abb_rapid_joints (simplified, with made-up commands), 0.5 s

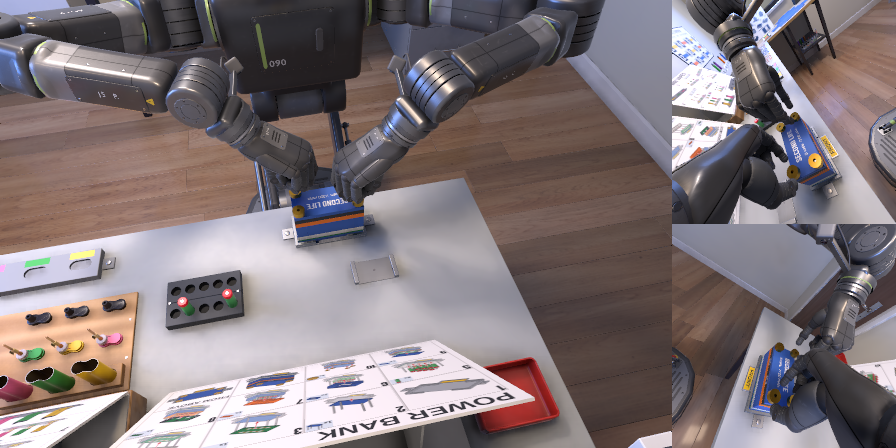R joints 127 44 -107 120 109 -46 -3, 414 -52 120, 0 0 -100, 27 96 0, 15, tips 15 25 125, 15 68 125, 6 43 73, -10 40 66, -22 39 59. L joints 112 41 -92 106 114 -59 -24, 455 53 121, 0 0 -100, -8 100 0, 15, tips 15 -26 124, 16 -68 125, 6 -44 73, -10 -40 65, -22 -40 59. Torso joints 173. Base. Camera 899 -52 669, -57 8 -82, 19 98 -3
T_ROB_R: MoveAbsJ [126.8,43.8,-107.0,119.7,109.3,-45.7,-3.3], v10, fine, tool0;
T_ROB_R: g_MoveTo 15.3;
T_ROB_R: Set_thumb [14.8,25.4,124.7];
T_ROB_R: Set_index [15.3,68.2,125.2];
T_ROB_R: Set_middle [5.8,43.2,73.5];
T_ROB_R: Set_ring [-9.9,40.2,66.1];
T_ROB_R: Set_little [-21.7,39.1,59.3];
T_ROB_L: MoveAbsJ [112.1,41.1,-91.8,106.2,114.0,-58.9,-23.7], v10, fine, tool0;
T_ROB_L: g_MoveTo 14.7;
T_ROB_L: Set_thumb [15.3,-26.3,124.2];
T_ROB_L: Set_index [15.5,-68.1,125.1];
T_ROB_L: Set_middle [5.9,-43.7,72.7];
T_ROB_L: Set_ring [-10.0,-40.3,65.0];
T_ROB_L: Set_little [-21.8,-40.0,58.6];
Set_torso [173.5];
Set_base [0.0,0.0,0.0];

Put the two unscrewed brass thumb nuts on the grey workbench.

T_ROB_R: MoveAbsJ [133.7,38.0,-109.6,131.1,75.8,-57.6,69.9], v100, fine, tool0;
T_ROB_R: g_MoveTo 14.9;
T_ROB_R: Set_thumb [14.9,25.9,124.8];
T_ROB_R: Set_index [15.2,68.1,125.1];
T_ROB_R: Set_middle [5.7,43.4,73.8];
T_ROB_R: Set_ring [-9.9,40.2,65.5];
T_ROB_R: Set_little [-21.6,39.1,59.4];
T_ROB_L: MoveAbsJ [105.7,29.5,-84.9,87.0,128.8,-85.4,-70.0], v200, fine, tool0;
T_ROB_L: g_MoveTo 14.6;
T_ROB_L: Set_thumb [15.5,-26.1,124.2];
T_ROB_L: Set_index [15.3,-67.4,125.0];
T_ROB_L: Set_middle [6.2,-43.8,74.1];
T_ROB_L: Set_ring [-10.0,-40.3,66.0];
T_ROB_L: Set_little [-21.3,-39.5,59.0];
